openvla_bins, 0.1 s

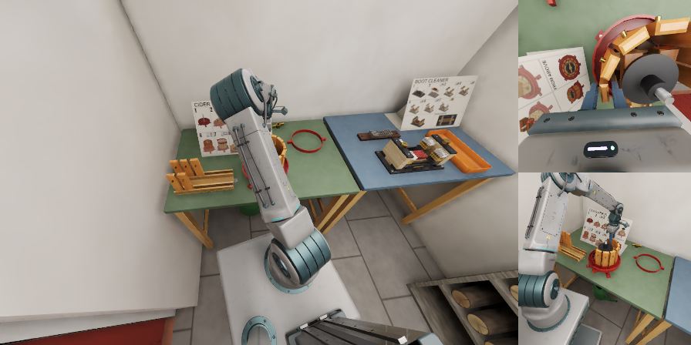R 24 -180 866, 0 60 80, 11 79 -60, 25. Base. Camera 762, 0 -60 -80

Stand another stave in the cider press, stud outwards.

128 122 119 128 128 128 58 128 128 128
